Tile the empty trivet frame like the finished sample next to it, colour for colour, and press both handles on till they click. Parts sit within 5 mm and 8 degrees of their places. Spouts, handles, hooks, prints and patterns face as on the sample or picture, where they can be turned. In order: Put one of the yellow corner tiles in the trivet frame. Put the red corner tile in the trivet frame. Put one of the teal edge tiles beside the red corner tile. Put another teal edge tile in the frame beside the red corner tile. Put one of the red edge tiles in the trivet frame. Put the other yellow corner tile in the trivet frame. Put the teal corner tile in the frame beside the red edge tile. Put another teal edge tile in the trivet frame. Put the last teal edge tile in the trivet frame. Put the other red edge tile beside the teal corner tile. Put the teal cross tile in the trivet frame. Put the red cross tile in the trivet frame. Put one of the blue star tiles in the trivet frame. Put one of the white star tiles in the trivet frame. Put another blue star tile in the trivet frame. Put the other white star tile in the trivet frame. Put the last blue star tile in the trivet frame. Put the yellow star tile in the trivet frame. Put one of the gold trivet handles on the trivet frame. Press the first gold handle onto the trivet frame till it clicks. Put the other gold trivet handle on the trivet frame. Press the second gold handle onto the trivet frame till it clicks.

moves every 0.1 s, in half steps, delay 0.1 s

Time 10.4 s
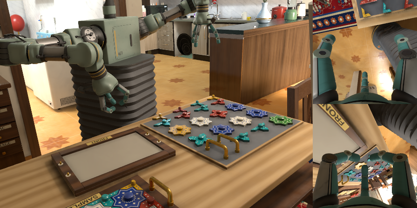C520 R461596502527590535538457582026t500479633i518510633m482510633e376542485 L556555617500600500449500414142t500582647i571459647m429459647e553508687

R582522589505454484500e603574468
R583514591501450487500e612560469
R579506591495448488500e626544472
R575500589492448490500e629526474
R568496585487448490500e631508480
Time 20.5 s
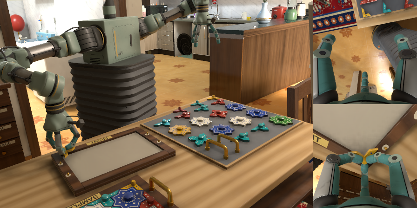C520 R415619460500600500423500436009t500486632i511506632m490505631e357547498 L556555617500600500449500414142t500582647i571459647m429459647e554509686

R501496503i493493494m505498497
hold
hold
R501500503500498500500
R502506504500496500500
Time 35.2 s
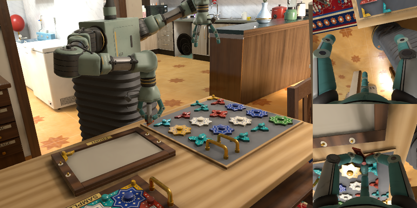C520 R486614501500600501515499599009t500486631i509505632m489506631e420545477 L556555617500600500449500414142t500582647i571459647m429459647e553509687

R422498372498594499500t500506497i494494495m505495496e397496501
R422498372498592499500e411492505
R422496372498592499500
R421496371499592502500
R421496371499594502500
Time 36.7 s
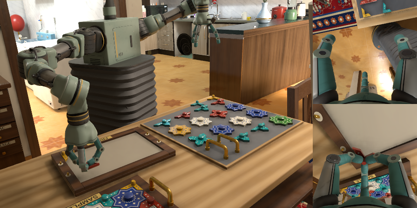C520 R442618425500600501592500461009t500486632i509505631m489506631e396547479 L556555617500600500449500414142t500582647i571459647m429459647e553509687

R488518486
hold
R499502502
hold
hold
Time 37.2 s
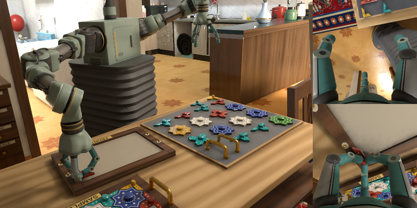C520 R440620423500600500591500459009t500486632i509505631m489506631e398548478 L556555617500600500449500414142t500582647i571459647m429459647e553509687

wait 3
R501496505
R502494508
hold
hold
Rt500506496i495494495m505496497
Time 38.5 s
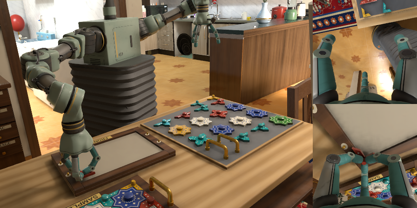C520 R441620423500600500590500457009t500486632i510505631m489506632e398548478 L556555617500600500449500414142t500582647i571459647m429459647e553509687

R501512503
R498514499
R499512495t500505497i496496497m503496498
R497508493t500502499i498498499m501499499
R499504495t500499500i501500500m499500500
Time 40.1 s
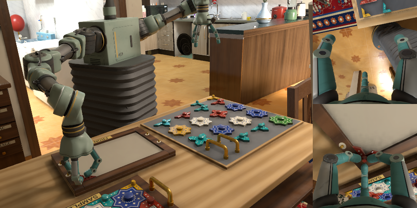C520 R441620423500600500591500458017t500482632i513507632m485508632e398548478 L556555617500600500449500414142t500582647i571459647m429459647e553509687

R542452574500444500500t500495501i507504501
R549468585500424500500i506504501m495503501e483482501
R554484593500414500500e490488501
R555492595501410498500t500499500e496490500
R555496595501410498500m500501500
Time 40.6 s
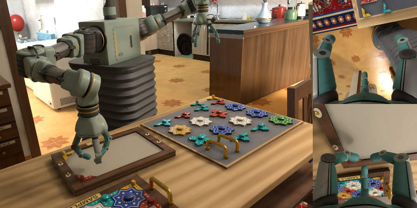C520 R451614439500600500600500505030t500477633i520511633m480511633e393544479 L556555617500600500449500414142t500582647i571459647m429459647e553509687

R555496595501408498500
R555496595500408500500
R555496595500408500500
R555496595500408500500
R555496595502410501500
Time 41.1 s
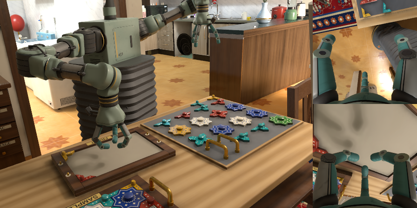C520 R462614458500600500577500564030t500477632i520511633m480512633e395544479 L556555617500600500449500414142t500582647i571459647m429459647e553509686

R555496595502410501500
R556496594500410500500
R556496594500408500500
R555498595500408500500e561494492
R555498595500408500500
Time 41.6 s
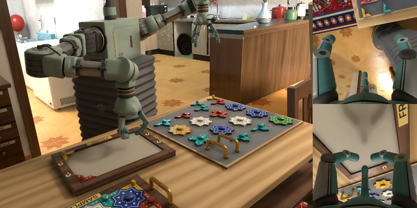C520 R474614477500600500523500597030t500477632i520511633m480512633e404544477 L556555617500600500449500414142t500582647i571459647m429459647e553509686

R553498594500408500500
R553496594501410498500
R554496593503410499500
R556496594502410501500
R555498595500408500500
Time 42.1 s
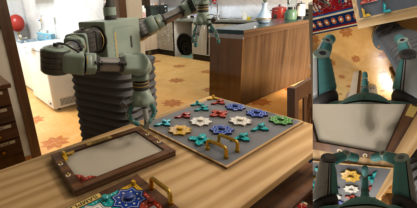C520 R484614494500600500466500594030t500477632i520511633m480512633e415543476 L556555617500600500449500414142t500582647i571459647m429459647e553509686

R555498595500408500500
R553498594500408500500
R556498594500408500500
R552502592501422498500
R550508588501444498500
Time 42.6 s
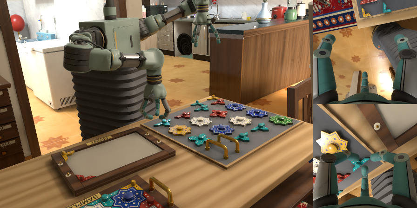C520 R497614514500600500413500550030t500477632i520511633m480512633e438542479 L556555617500600500449500414142t500582647i571459647m429459647e553509687

R539512572501466498500
R525512545500484500500
hold
R501504505
hold
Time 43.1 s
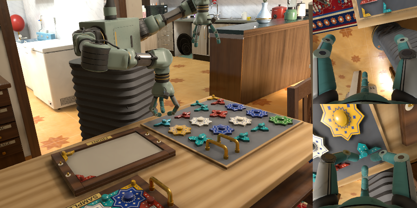C520 R502616523500600500407500537030t500477632i520511633m480512633e447543482 L556555618500600500449500414142t500582647i571459647m429459647e553509687

hold
hold
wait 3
R497500498
hold
hold
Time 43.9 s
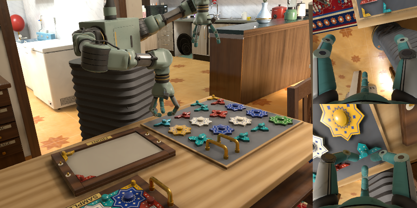C520 R502616523500600500407500537030t500477632i520511633m480512633e447543482 L556555617500600500449500414142t500582647i571459647m429459647e553509687

R497498501
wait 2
R497512501
R496528500
R496542500
R497544501t500504500i496498500m504498500
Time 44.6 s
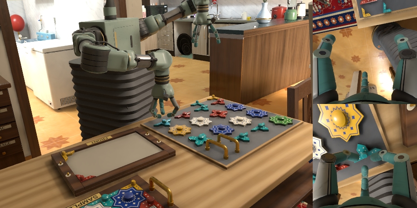C520 R502619523500600500407500537030t500477632i520511633m480512633e447546482 L556555618500600500449500414142t500582647i571459647m429459647e553509687

R497534501t500505500i495498500
R497522501i495498500m504497500
R497510501t500504500i495497500m504497500
Ri496497500m504497500
Rt500499500i500499500m501500500
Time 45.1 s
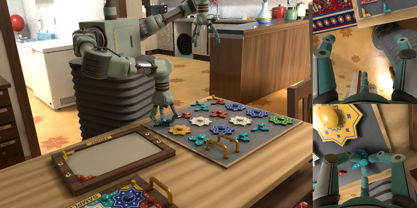C520 R502625523500600500407500537018t500482632i514508633m485509633e447549482 L556555617500600500449500414142t500582647i571459647m429459647e553509687

Rt500501498i498499497m503498497
Rt500504497i494497495m506497495
Rt500505497i492496495m508496495
Ri494496496m507496496
Rt500505498i494496497m507495496
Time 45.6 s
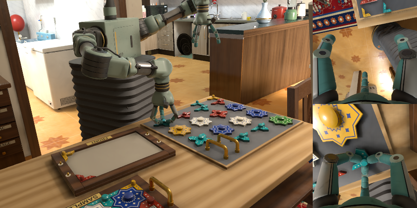C520 R502625523500600500407500537015t500483631i512507631m487508631e447549482 L556555617500600500449500414142t500582647i571459647m429459647e553509687

R499494502
R499484502
R491466492500496500500
R476440474500490500500
R446432442500474500500
R414442407500452500500
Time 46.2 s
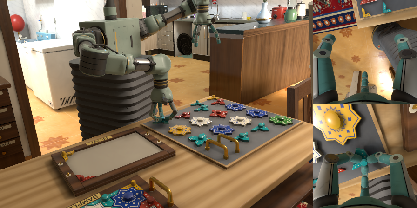C520 R499618519500600500405500532015t500483631i512507631m487508631e442544481 L556555617500600500449500414142t500582647i571459647m429459647e553509687

R388464380500434500500
R374482364500422500500
R368492358500418500500
R367496356500416500500
R367496356500416500500
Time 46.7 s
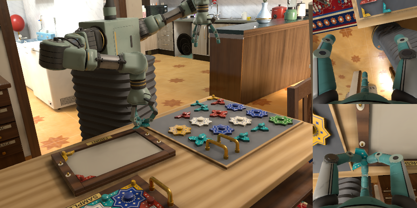C520 R475614493500600500402500482015t500483631i512507631m487508631e408538477 L556555617500600500449500414142t500582647i571459647m429459647e553509687

R366496357500416500500
R366496357499416502500
R366498357499414502500
R368498358499414502500m507494495
R368500358499414502500
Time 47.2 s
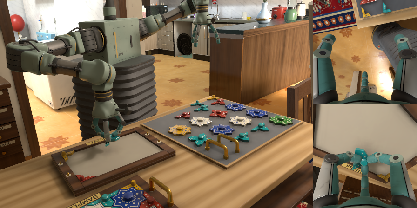C520 R448614463500600501428501431015t500483631i512507631m487508631e382540483 L556555617500600500449500414142t500582647i571459647m429459647e553509687

R380508373499428502500
R401520397498448499500
R431528429498470499500
R462526461
R483518485
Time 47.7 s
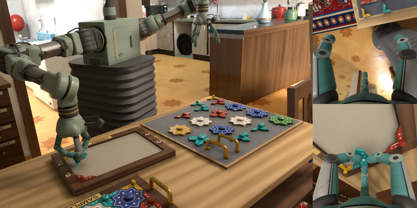C520 R430618443501600501455501411015t500483631i512507631m486507631e375542485 L556555617500600500449500414142t500582647i571459647m429459647e553509686

R495510497
R499504502499498502500
hold
hold
hold
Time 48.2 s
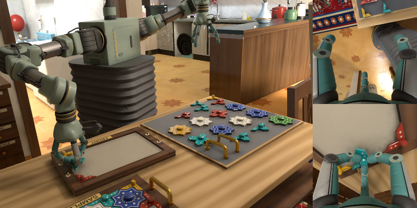C520 R429620442500600500457500410015t500483631i512507631m486507631e376542485 L556555617500600500449500414142t500582647i571459647m429459647e553509687

hold
hold
R500494504m506493495
R501494505
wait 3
R501498503
R502502501
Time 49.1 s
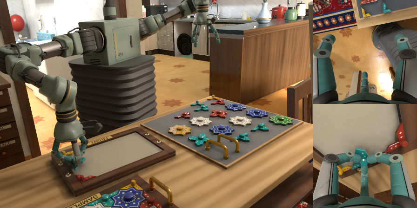C520 R429620443500600500457500410015t500483632i512507631m486507631e376542485 L556555617500600500449500414142t500582647i571459647m429459647e553509686

R502508501
R502512501
R497512501
R494512499t500504498i496497498m505496497
Rt500502499i499499499m502499499
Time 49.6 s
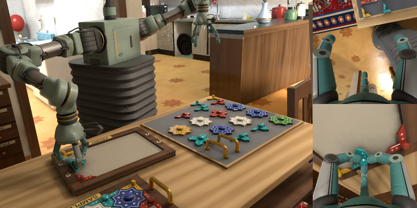C520 R430622442500600500457500410015t500483632i512507631m486507631e377542485 L556555617500600500449500414142t500582647i571459647m429459647e553509686

R496504500t500499500i501500500m499500500
R497500501t500498500i502501500m498501500
Rt500497500i503502500m497501500
Rt500497500
Ri502501500
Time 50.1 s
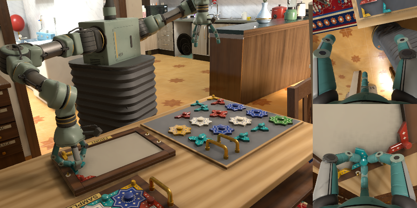C520 R429624442500600500457500410020t500480632i514508632m484508632e377542485 L556555617500600500449500414142t500582647i571459647m429459647e553509686

Rt500498500
hold
R498490503m499501500
R498480503
R509464512t500501500i502501500
R528446531m499501500
R558442560500502500500t500499501i504503501m498502501
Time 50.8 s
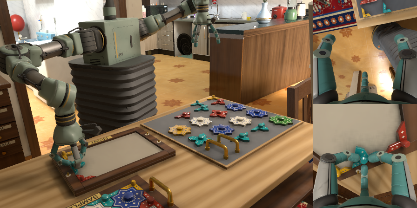C520 R429621443500600500457500410025t500478632i516509632m482509632e376542485 L556555617500600500449500414142t500582647i571459647m429459647e553509686

R590452591500506500500t500498501m498502501
R614470617500508500500e550482479 Le502502497
R628484630500508500500m499501500
R632492634500508500500
R633496637500508500500
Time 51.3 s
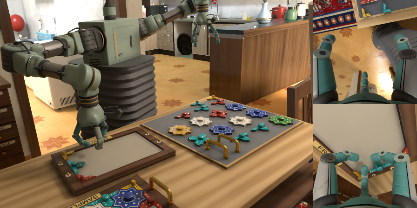C520 R449614462500600500453500412030t500477633i520512632m480511633e385539481 L556555617500600500449500414142t500582647i571459647m429459647e553509686

R632498639501510498500
R632498639501510498500e641484474
R632496639501510498500e655482483
R633496640501510498500e667488493
R632498639501510498500
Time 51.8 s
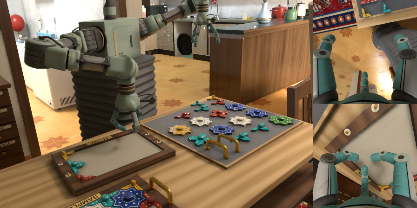C520 R474614486500600500448499414031t500477633i520512632m480511633e406536477 L556555617500600500449500414142t500582647i571459647m429459647e553509686

R633496637501510498500
R633496637501510498500
R633496637501510498500
R632498639500508500500
R633498637500508500500
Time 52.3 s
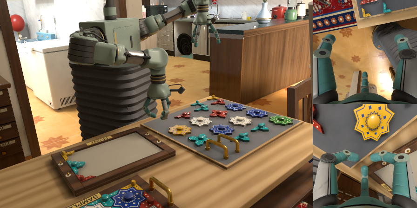C520 R504613516500600500442500418031t500477633i520512632m480511633e449537483 L556555617500600500449500414142t500582647i571459647m429459647e553510686

R634498638501508498500
R633498637501510498500
R631498636501510498500
R631498636501508498500
R619500624501506498500
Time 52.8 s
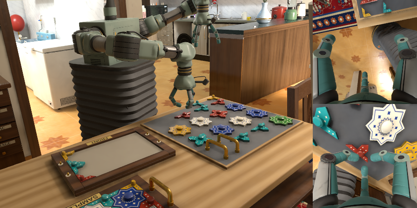C520 R531614544499600500437499422031t500477633i520512632m480511633e480539504 L556555618500600500449500414142t500582647i571459647m429459647e553510687

R598508605
R568510573499504497500
R538510541
R514508515
hold
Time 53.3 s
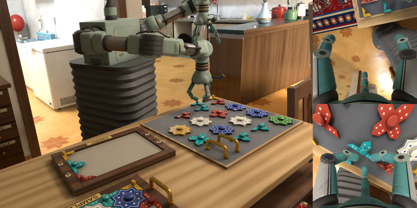C520 R548616561500600500435499424031t500477633i520512632m480511633e493542520 L556555618500600500449500414142t500582647i571459647m429459647e553509686

R497502501
hold
hold
hold
hold
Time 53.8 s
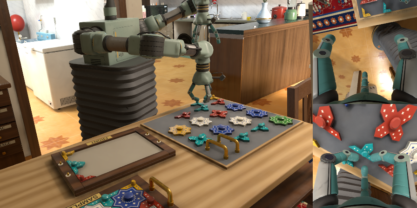C520 R548616561500600500435500424031t500477633i520512632m480511633e493542520 L556555618500600500449500414142t500582647i571459647m429459647e553510686

hold
hold
R497498498
R495498497
R494498494
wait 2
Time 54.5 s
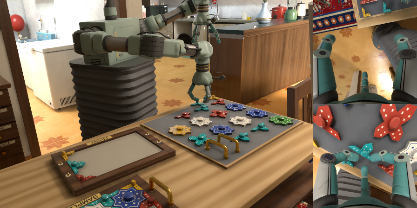C520 R548616561500600500435500424031t500477633i520512632m480511633e493542519 L556555618500600500449500414142t500582647i571459647m429459647e553510686

hold
hold
R497514501
R499530502
R499542502
R500542500t500505500i497498500m504498500
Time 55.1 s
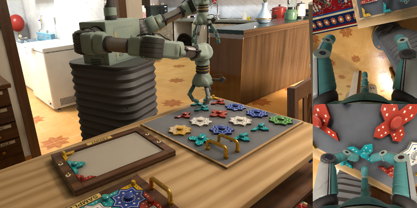C520 R548620561500600500435500424031t500477633i520512632m480511633e493545520 L556555618500600500449500414142t500582647i571459647m429459647e553510686

R498534499t500506500i496497500
R498522499m505498500
R498510499t500504500i496498500m505498500
Rt500503500i496498500m504498500
Rt500501500i496498500m504498500
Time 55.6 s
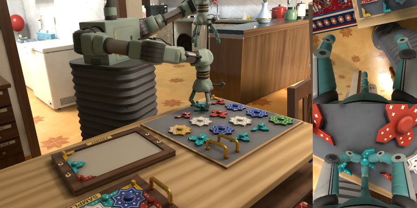C520 R549625561500600500435500424018t500483633i515509633m486509633e493548521 L556555618500600500449500414142t500582647i571459647m429459647e553509686

R497502498t500500499i498499498m503498498
Rt500503497i495497496m506497496
Rt500505496i492496494m508495494
Ri493496495m507496495
hold
R496494500t500504498
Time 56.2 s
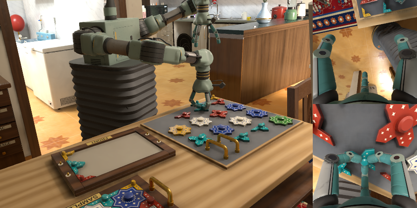C520 R549625561500600500435500424015t500484631i513507631m487508631e493548521 L556555618500600500449500414142t500582647i571459647m429459647e553510686

R497484498
R490466489500504500500
R480442474500512500500
R460434450500530500500
R439442422500554500500
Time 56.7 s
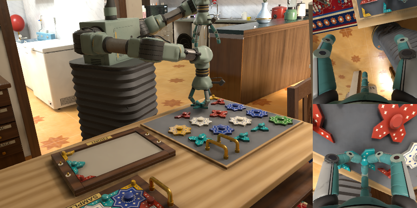C520 R546619558500600500430500428015t500484631i513507631m487507631e491543516 L556555618500600500449500414142t500582647i571459647m429459647e553509686

R422460400502576501500
R416478387502588501500
R413490383500592500500
R412496382500594500500
R411498384500594500500 L497498501
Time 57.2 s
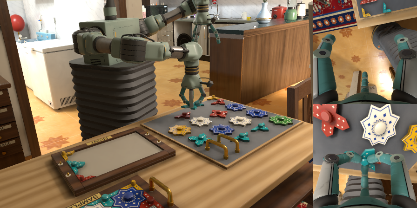C520 R530614536500600500402500478015t500484631i513507631m487507631e473542497 L556555617500600500449500414142t500582647i571459647m429459647e553510687

R411498384500594500500
R411498384499594502500
R412498382499594502500
R412496382500592500500
R412498382500592500500
